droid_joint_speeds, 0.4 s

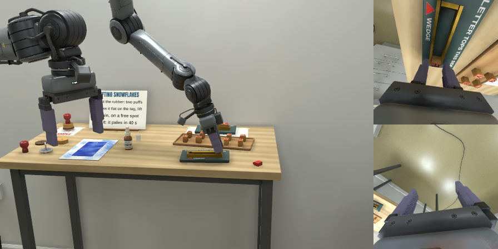R joints 9 -8 -16 92 -18 -103 -154, 459 -67 267, 1 1 -100, 16 -99 -1, 94. L joints -28 15 17 83 -11 -44 51, 240 499 45, 22 24 -95, -75 66 0, 36. Torso joints 786. Base. Camera 1224 -326 507, -78 55 -28, 58 81 -3

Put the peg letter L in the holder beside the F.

[0.00, 0.00, 0.00, 0.00, 0.00, 0.00, 0.00, 0.00, 0.06, -0.17, 0.51, 0.20, -0.24, -0.47, 0.40, 0.62, 0.000, 0.000, 0.000, 0.000]
